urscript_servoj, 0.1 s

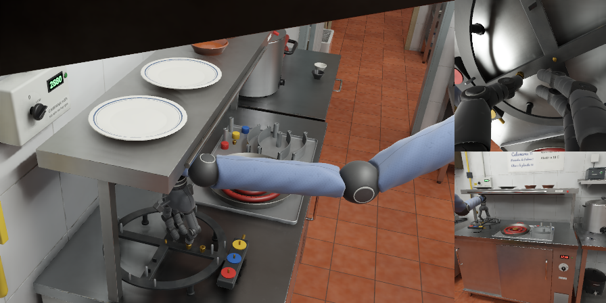R joints 49 8 0 50 21 -107 28, 994 -386 87, -12 3 -99, 57 -82 -10, 22, tips 0 -24 177, 15 21 178, -15 21 178. Torso joints 939. Base. Camera 1081 769 1070, -15 -85 -51, -99 14 5
servoj([0.8571, 0.1347, 0.0035, 0.8657, 0.3626, -1.8671, 0.4946])
rq_move(217)
set_thumb([0.000, -0.024, 0.177])
set_index([0.015, 0.021, 0.178])
set_middle([-0.015, 0.021, 0.178])
set_torso([0.939])
set_base([0.000, 0.000, 0.0000])

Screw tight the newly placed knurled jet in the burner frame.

servoj([0.8497, 0.1523, -0.0861, 0.8661, 0.6110, -1.8861, 0.8213])
rq_move(220)
set_thumb([0.000, -0.023, 0.177])
set_base([0.000, 0.000, -0.0001])
